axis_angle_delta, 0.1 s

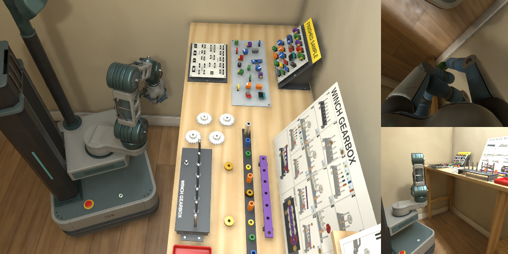R 360 187 474, 4 17 -98, 35 92 17, 0, tips 0 13 140, 17 0 159, 0 -21 98, -17 0 159. Base. Camera 214 -911 1725, 17 57 -81, 96 -29 -1

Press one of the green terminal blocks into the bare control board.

position: 0.0 0.0 0.1; rotation: -0.91 0.40 0.08 0.1; thumb: 0.0 0.4 -0.3; index: -0.1 0.0 -0.1; middle: 0.0 -0.2 -0.1; ring: 0.1 0.0 -0.1
base: 0.0 0.0 0.0
